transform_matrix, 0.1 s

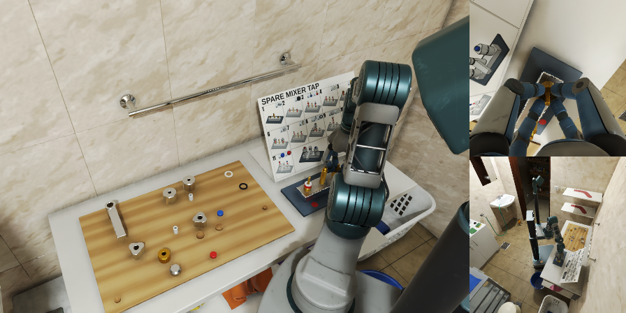R 147 -481 90, 0 0 -100, -64 76 -1, 21, tips 0 -20 158, 21 0 157, 0 20 158, -20 0 157. Base. Camera 55 463 916, 34 -66 -67, -88 -47 2
matrix: -0.764 -0.645 0.003 0.147 -0.645 0.764 -0.004 -0.481 0.000 -0.005 -1.000 0.090; gripper: 0.021; thumb: 0.000 -0.020 0.158; index: 0.021 0.000 0.157; middle: 0.000 0.020 0.158; ring: -0.020 0.000 0.157
base: 0.000 0.000 0.000

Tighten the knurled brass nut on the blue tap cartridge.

matrix: -0.747 -0.665 0.004 0.147 -0.665 0.747 -0.003 -0.480 0.000 -0.005 -1.000 0.097; gripper: 0.020; thumb: 0.000 -0.020 0.157; index: 0.020 0.000 0.158; ring: -0.019 0.000 0.157
